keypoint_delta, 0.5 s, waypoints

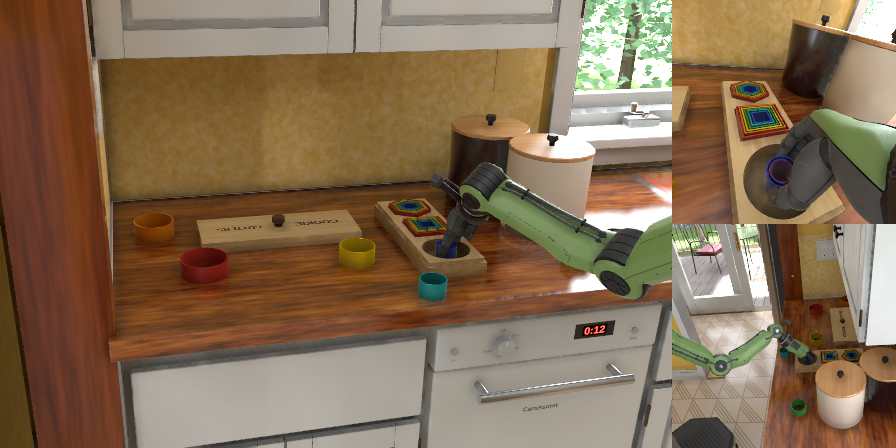R 240 667 1470, -33 93 16, 40 -1 92, 37, tips 14 19 124, 23 71 126, 6 72 125, -10 43 56. Base. Camera 710, 1 39 92, 100 -2 0

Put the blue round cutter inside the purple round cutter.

R500502501506500512494501486t500503500i500498500m500499500r500500500
